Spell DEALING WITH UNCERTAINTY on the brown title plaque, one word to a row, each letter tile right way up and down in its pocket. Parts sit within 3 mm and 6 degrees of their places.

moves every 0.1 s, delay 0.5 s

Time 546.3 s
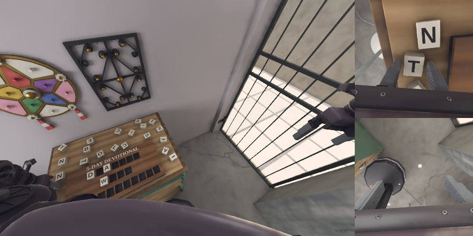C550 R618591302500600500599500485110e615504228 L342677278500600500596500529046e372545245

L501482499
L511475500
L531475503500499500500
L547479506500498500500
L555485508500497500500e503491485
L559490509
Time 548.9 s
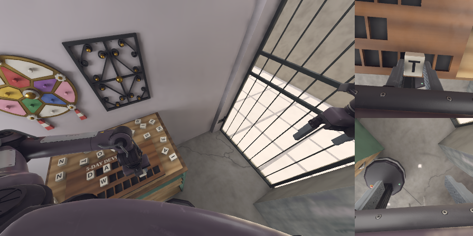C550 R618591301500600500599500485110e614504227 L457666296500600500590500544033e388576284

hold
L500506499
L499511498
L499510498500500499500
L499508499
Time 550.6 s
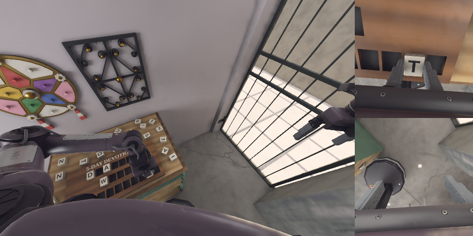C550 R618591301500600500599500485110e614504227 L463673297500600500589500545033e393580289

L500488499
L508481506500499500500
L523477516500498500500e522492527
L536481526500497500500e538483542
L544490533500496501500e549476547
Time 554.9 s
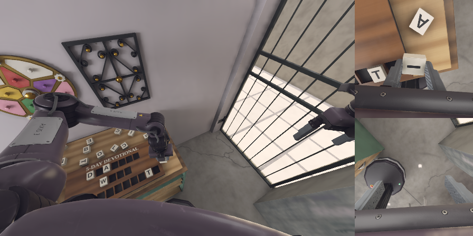C550 R618591301500600500599500485110e614504227 L479662310500600500600500503039e411564309

L469511479499529500500
L480510486500521500500
L490506493500511501500
hold
L500500500500501500500
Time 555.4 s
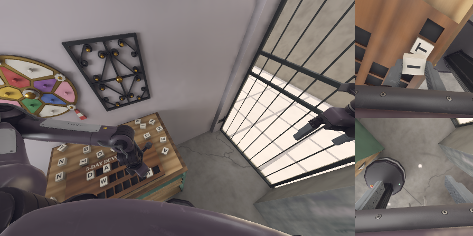C550 R618591301500600500599500485110e614504227 L454663294500600501572500430039e388560290

hold
hold
L499505498501500499500
L499510498501500498500
L499510499e500506497
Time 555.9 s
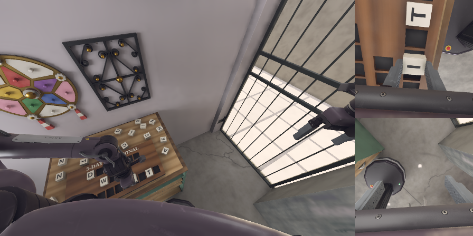C550 R618591302500600500599500485110e614504228 L445667288500600500546500411039e381560279

L500508499e500507499
L500507499e502506501
L500506499e501505501
L500504499
hold
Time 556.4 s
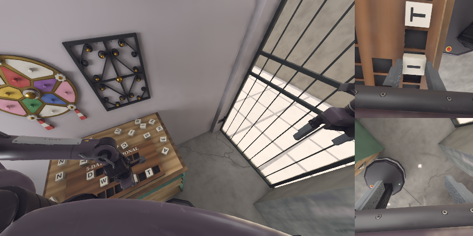C550 R618591301500600500599500485110e614504227 L444669287501600501545500411039e380560278

hold
L499500499500500500513
hold
hold
hold
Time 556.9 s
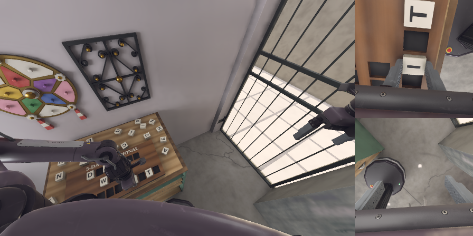C550 R618591301500600500599500485110e614504227 L445673287501600501545500411039e380563278

L500500499
hold
L500495499
L500488499
L503483509500494500500
L507482527500483500500
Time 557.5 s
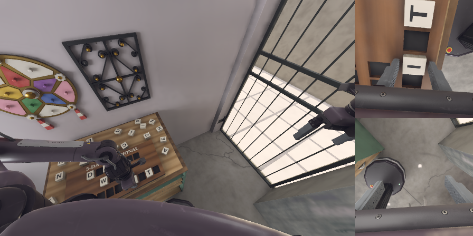C550 R618591301500600500599500485110e614504227 L444673287501600500545500411052e380563278

L512485541500474500500
L515489550500470500500
L516493553499469500500
L515495553499468500500
L515497552500468500500e527500530
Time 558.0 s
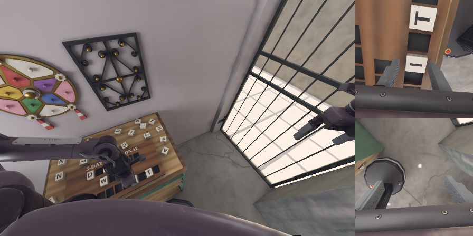C550 R618591301500600500599500485110e614504228 L446668291502600501551500414052e380562278

L515499553500468500500
L515500553500469500500
L515501552500469500500
L515502553501468501500
L515504553501468501500
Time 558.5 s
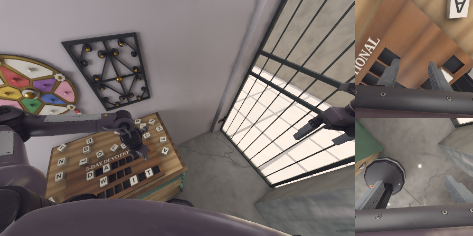C550 R618591301500600500599500485110e614504227 L453663319501600500590499457052e389562292

L515506552500469500500
L514507549501471500500
L511508541501475500500
L507509529501482500500
L502506517501489500500
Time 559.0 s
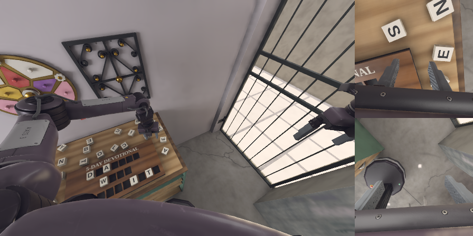C550 R618591301500600500599500485110e614504227 L462664349500600500599500517052e406565306

L500502506
L498500500
hold
hold
L498509499500499501500
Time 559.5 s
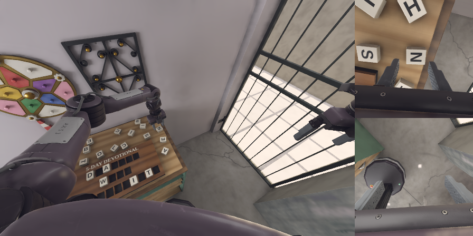C550 R618591301500600500599500485110e613504226 L468669371500600500581500558052e428570314

L498518499
L499517498
L499510498500499500477
L499505498
hold
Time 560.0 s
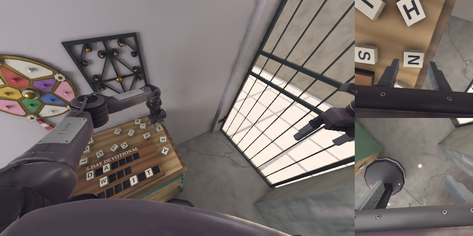C550 R618591301500600500599500485110e614504226 L469670372500600500580500560052e431571315

L499499499
hold
hold
L499497499
L499487499
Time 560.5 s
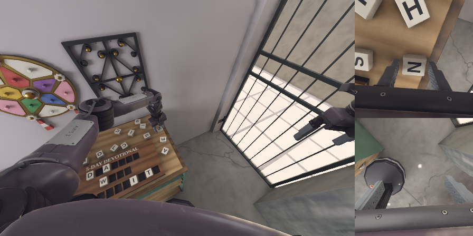C550 R618591301500600500599500485110e614504226 L468677372499600500579501562045e434575314

L498477495500499500500
L495473479500490500500e471487497
L492474462500480499500e456490490
L489479449500474499500e452496483
L487486442500471500500e457501480
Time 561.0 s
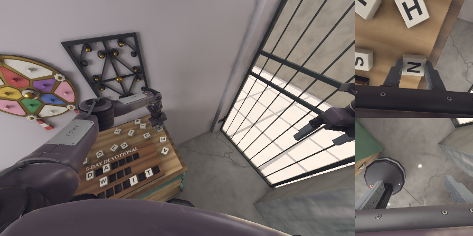C550 R618591301500600500599500485110e614504226 L468676372499600500579501561039e434575314

L488492439500471500500e462496480
L488496438499471499500e467494480
L488499438499471499500
L488501438499471500500
L488503438499471500500
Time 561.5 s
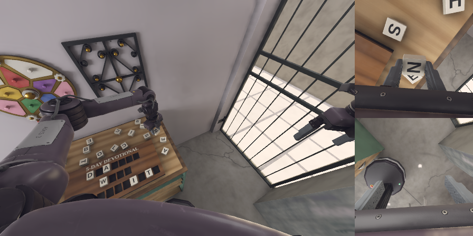C550 R618591301500600500599500485110e614504226 L465663354500600501556499583039e415570310

L488504439499471500500
L489507442499472500500
L490509447499474499500
L492510459500479499500
L494509472500486500500
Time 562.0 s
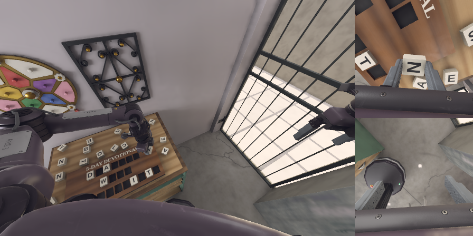C550 R618591301500600500599500485110e614504227 L459661321500600501504499600039e395569297

L497506486499493500500
hold
L500500499
hold
hold
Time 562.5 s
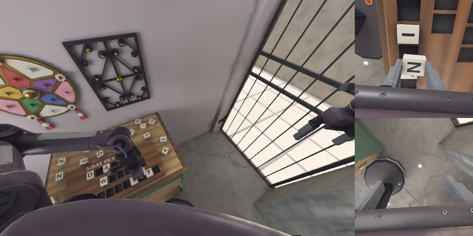C550 R618591301500600500599500485110e614504227 L454666294500600500458500591039e385571284

hold
L499506499501500500500
L498511499
L499511499
L499508499e500500502
L499507499e501499503
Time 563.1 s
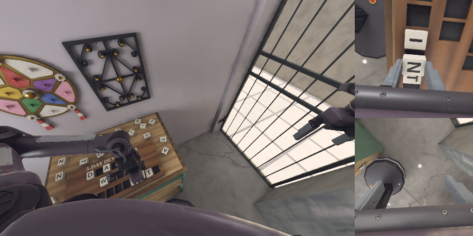C550 R618591301500600500599500485110e614504227 L454667292500600500455500589039e385571283

L499506500
L500504500
L500501499
hold
hold
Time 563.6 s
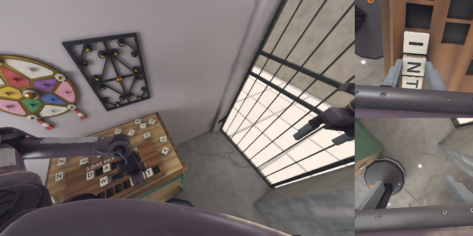C550 R618591301500600500599500485110e614504227 L453672292500600500455500589039e385573283

L500500499
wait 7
L500500499500500500513
hold
hold
hold
hold
hold
L499498499
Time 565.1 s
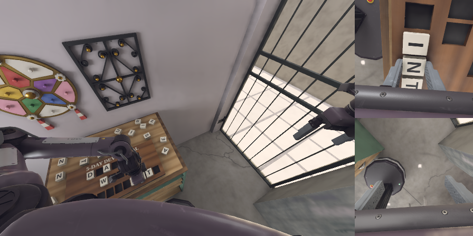C550 R618591301500600500599500485110e614504227 L453673292500600500455500589039e386573283

L499491499
L501485503501504500500
L507482518501519500500
L514481534500535500500
L519486545500544501500
